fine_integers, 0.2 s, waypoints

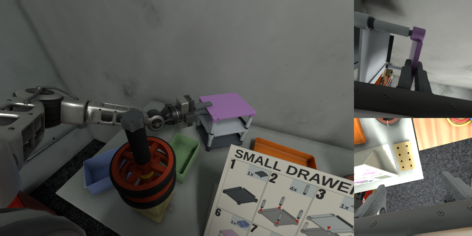R 300 -501 319, 0 0 -100, 0 -100 0, 110. L 568 106 175, 72 -69 1, 0 1 100, 8. Base. Head 24 40. Camera 118 34 486, 70 31 -64, 41 -91 0
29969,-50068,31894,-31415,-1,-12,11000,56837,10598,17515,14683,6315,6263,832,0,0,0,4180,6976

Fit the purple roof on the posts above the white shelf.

29965,-50064,31894,-31416,-1,-13,11000,56829,10602,17038,14683,6370,6212,18,-15,-1,1,4185,6976
